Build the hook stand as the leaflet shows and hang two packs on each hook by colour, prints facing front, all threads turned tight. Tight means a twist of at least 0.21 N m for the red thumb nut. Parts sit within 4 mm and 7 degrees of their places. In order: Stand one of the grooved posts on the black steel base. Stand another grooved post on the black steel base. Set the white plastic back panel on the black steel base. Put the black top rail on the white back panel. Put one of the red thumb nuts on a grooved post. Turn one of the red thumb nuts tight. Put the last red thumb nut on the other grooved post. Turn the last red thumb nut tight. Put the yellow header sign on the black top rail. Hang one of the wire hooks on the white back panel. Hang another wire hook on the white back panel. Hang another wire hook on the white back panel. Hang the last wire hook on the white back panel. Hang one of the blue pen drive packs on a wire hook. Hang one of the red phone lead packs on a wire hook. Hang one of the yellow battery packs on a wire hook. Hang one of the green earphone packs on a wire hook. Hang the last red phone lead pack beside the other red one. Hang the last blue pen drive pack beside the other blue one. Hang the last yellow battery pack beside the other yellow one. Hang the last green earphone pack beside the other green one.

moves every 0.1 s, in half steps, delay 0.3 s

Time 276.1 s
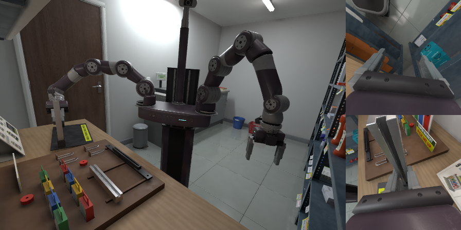C516 R360573437545558432418499443024e390503482 L597581388500600500597500477094e576468424

hold
R502490500
R502486500
R500488502
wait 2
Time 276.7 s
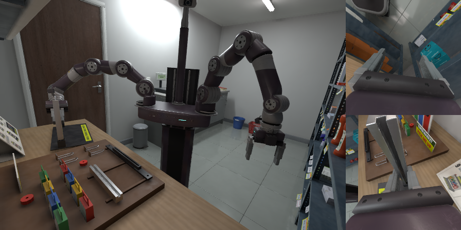C516 R360572437545558433418499443024e390502482 L597581388500600500597500477094e576468424

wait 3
R504496501
hold
hold
R502498502500498500500
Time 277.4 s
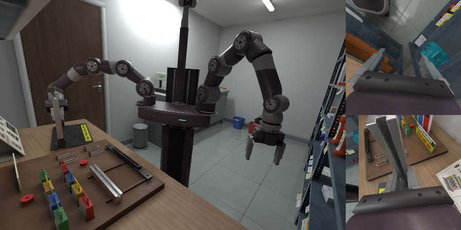C516 R359571437545558433418499443024e390502482 L597581388500600500597500477094e576468424

hold
hold
R502496502
hold
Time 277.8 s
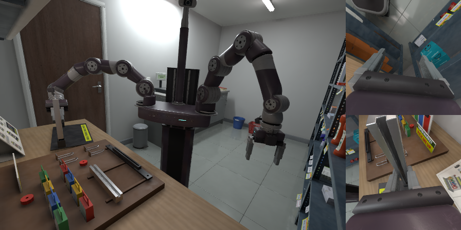C516 R360571437546558433418499443024e390502482 L597581388500600500597500477094e576468424

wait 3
R502502502498500500500
R502506502498502500500
R502508502
R502506502
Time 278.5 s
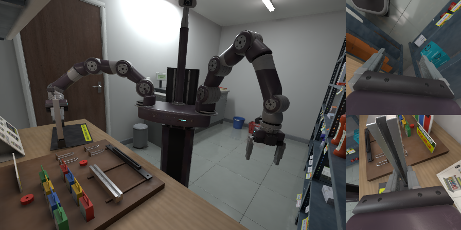C516 R360571437546558433418499443024e390502482 L597581388500600500597500477094e576468424

R502506502
R500508502
R500510502
R500510502
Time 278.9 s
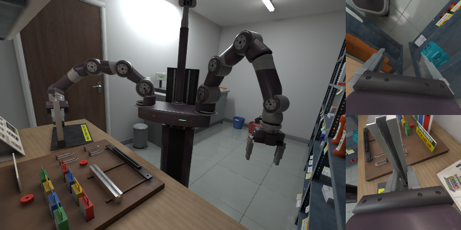C516 R360574437545558432418498443024e390503482 L597581388500600500597500477094e576468424

R502508502
R502508502
R500508502
R500508502
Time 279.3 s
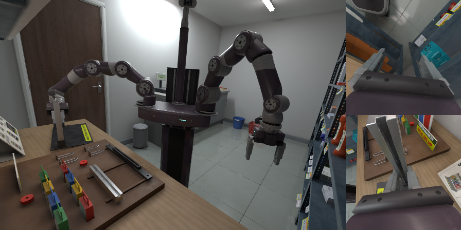C516 R360576437546558432418498443024e389505482 L597581388500600500597500477094e576468424

R500508502
R500508502
R500508502
R500508502
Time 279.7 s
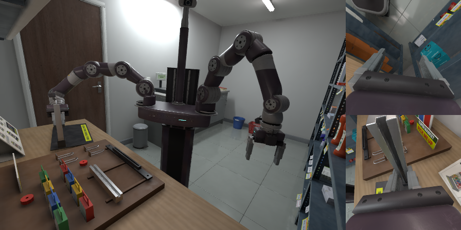C516 R360578437546558432418498443024e389506482 L597581388500600500597500477094e576468424

R502508502
R502508502
R500508502
R500508502
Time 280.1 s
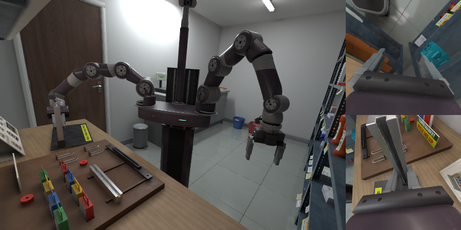C516 R360581437546558432418499443024e388508482 L597581388500600500597500477094e576468424

R500504502
hold
hold
R500500502500500500516
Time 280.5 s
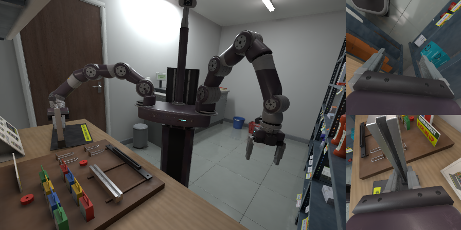C516 R360583437546558432418499443024e388510482 L597581388500600500597500477094e576468424

hold
hold
hold
hold
hold
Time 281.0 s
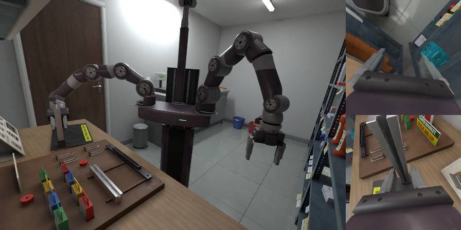C516 R360583437546558432418499443040e388510482 L597581388500600500597500477094e576468424

R488482521
R477466542502502498500
R486470555508508490500
R508488554518518480500
R541514546535534463500
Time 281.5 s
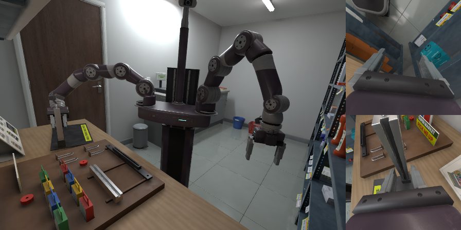C516 R357580441545558432417499444040e387510485 L597581388500600500597500477094e576468424

R570534537548548450500
R589538523553556445500
R594534507555560443500
R598526488555564443500
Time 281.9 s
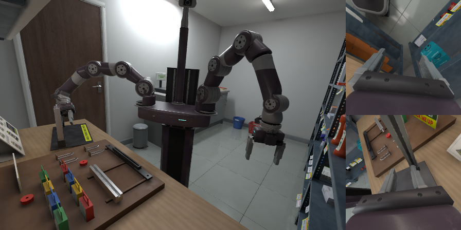C516 R364583451544562435410533470040e390503489 L597581389500600500597500477094e576468424

R600518471554566447500
R600510451550564450500
R598504433547562453500
R593498422544560457500
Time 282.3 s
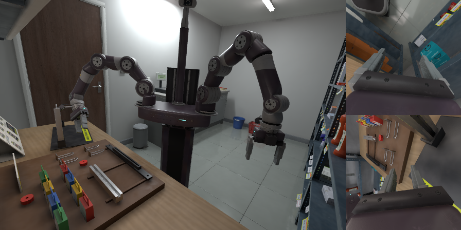C516 R383589451542568440429566525040e396495488 L597581389500600500597500477094e576468424

R587492415539556463500
R578488411531550466500
R573488408528548469500
R568486403526544471500
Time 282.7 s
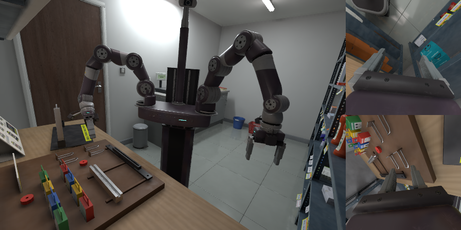C516 R406590433538575446481563575040e408483473 L597581388500600500597500477094e576468424

R567486399525542474500
R565486397525540476500
R560486394523538476500
R556490393521536477500
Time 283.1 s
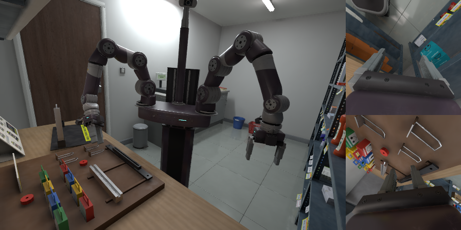C516 R421587412536579450522545586040e420478457 L597581388500600500597500477094e576468424

R554492394522532479500
R552496394524530478500
R548500397524528478500
R537502418518522481500
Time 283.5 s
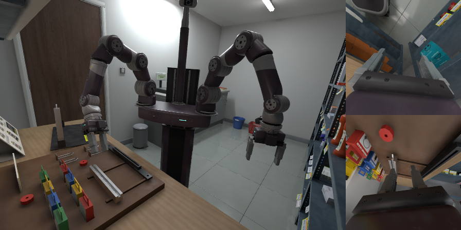C516 R434586389536582455552523583040e430478442 L597581388500600500597500477094e576468424

R528502440513516487500
R514500470
R504498491500502498500
hold
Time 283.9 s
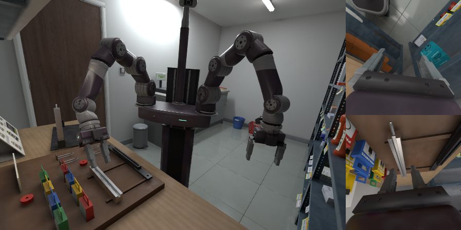C516 R443586370540583461567502574040e435483430 L597581388500600500597500477094e576468425

hold
hold
hold
R498498502
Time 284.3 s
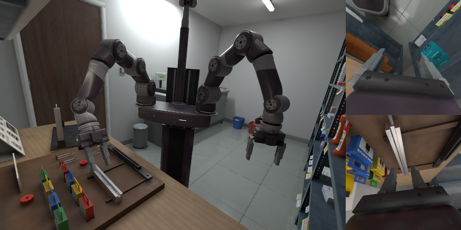C516 R444586369540583461568502574040e436484430 L597581388500600500597500477094e576468425

hold
R498500502
R498500502
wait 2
R507516494
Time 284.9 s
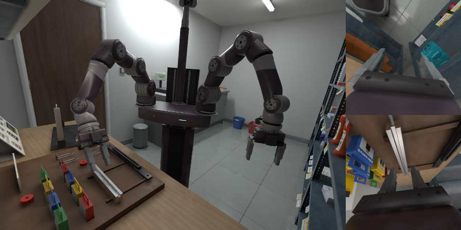C516 R443586369540583461568502574040e435484430 L597581388500600500597500477094e576468425

R515534486502500498500
R517538484
R515534486
R516528488
R514524491
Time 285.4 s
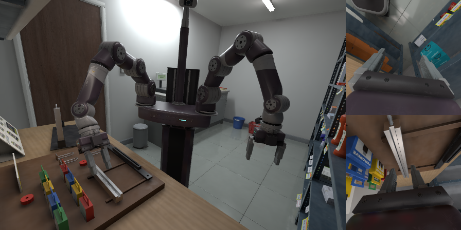C516 R445590367541583462568501574040e436487427 L597581388500600500597500477094e576468425

R505514495
hold
hold
R500496502500500500460
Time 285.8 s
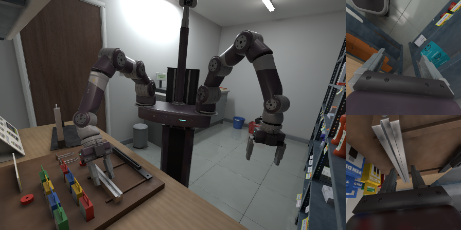C516 R448597364541583462568500574040e437493423 L597581388500600500597500477094e576468425

hold
hold
hold
hold
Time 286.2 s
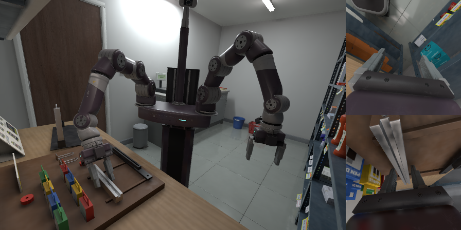C516 R449598364541583462568500574032e437494423 L597581388500600500597500477094e576468425

hold
R498476502
R498454502
R498442502500502500500
R497438505500506498500
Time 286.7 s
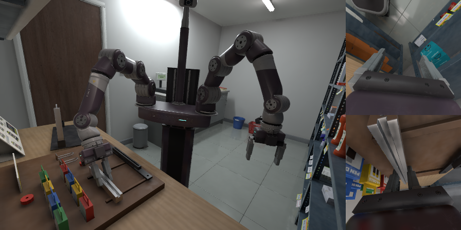C516 R449597364541583462568500574024e437494423 L597581388500600500597500477094e576468424

R485430505497520488500
R473424506498538480500
R461418511496550474500
R456416516495556470500
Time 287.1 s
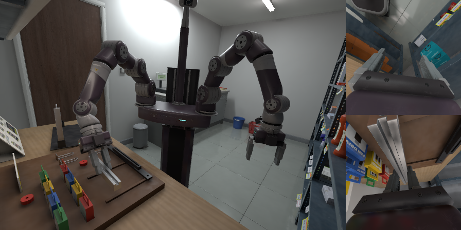C516 R448584364541582459571500570024e439485427 L597581388500600500597500477094e576468425

R451418519495558468500
R448422522495558468500
R446430524493556469500
R441434528491558469500
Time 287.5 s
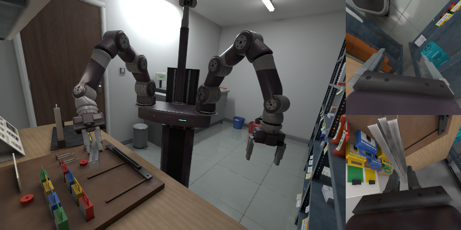C516 R438565367535571439593482532024e436471441 L597581388500600500597500477094e576468425

R438438533491558469500
R437442537489556472500
R434446542488558472500
R430448545487558470500
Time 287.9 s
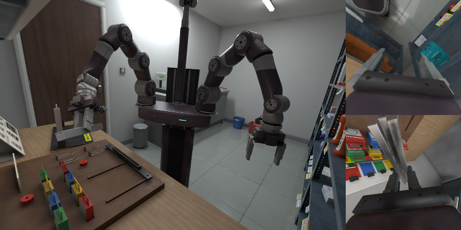C516 R425550373520560422591459492024e437463454 L597581388500600500597500477094e576468424

R427452547485556471500
R425458550484556473500
R422462555482558473500
R421464559480558474500
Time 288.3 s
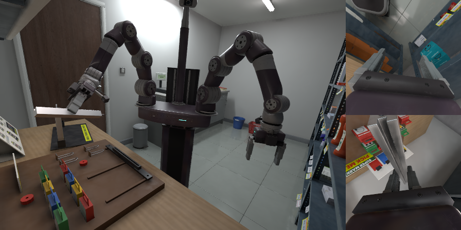C516 R410539383496549413569438462024e440457465 L597581388500600500597500477094e576468424

R420468561478558474500
R418472566478558474500
R417476570476558475500
R418480572474558477500
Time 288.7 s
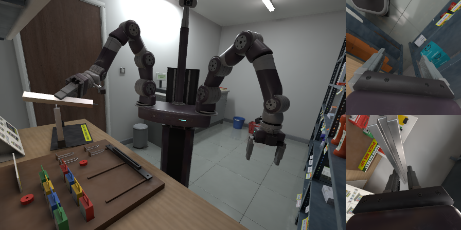C516 R392532395467540414533420450024e442455473 L597581388500600500597500477094e576468424

R416484574473558479500
R417486576473558479500
R417490578471556480500
R418494582469558482500
